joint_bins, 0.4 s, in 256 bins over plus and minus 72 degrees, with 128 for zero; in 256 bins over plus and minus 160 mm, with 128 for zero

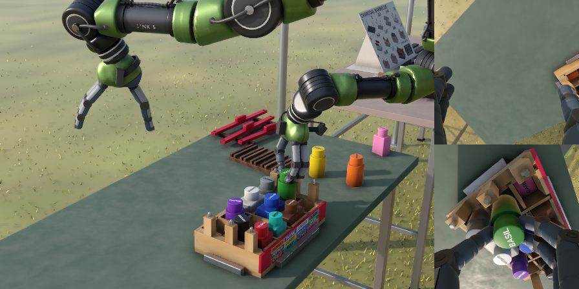R joints -32 -16 111 -37 -86 -89, 378 -103 908, 10 13 -99, -57 82 5, 27, tips 0 -22 144, 12 22 146, -12 21 147. L joints -8 61 30 20 -115 32, 736 89 1092, 17 -2 -99, -92 -36 -15, 126, tips 0 75 145, 12 -74 147, -12 -74 147. Torso joints 769. Base. Camera 310 1200 1529, 17 -91 -39, -98 -18 -1

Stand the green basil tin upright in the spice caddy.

128 129 119 127 134 133 24 128 128 128 128 128 128 128 128 128 128 128 127 128 128 128 255 128 128 128 128 128 128 128 128 128 128 128 128 128
